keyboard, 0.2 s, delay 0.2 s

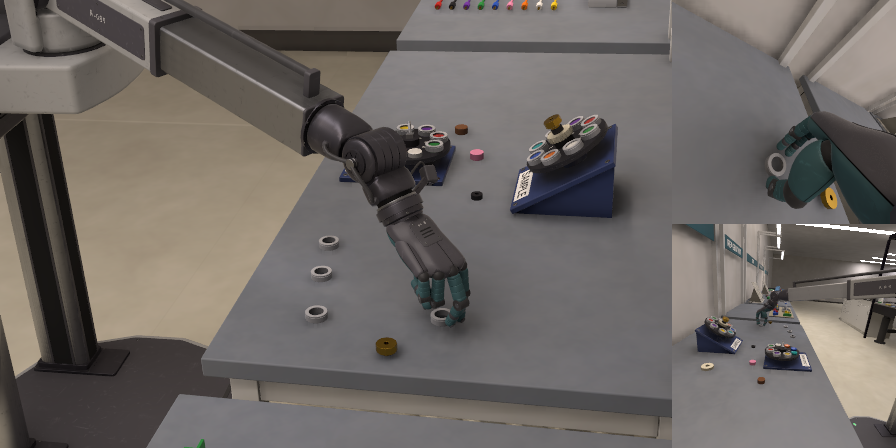R 93 810 1327, -1 100 0, 63 1 -78, 39, tips 15 21 122, 24 74 124, 6 74 123, -8 31 78, -18 32 70. Base. Camera 831, -3 45 89, 100 7 0

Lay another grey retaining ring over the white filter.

> d1 x1
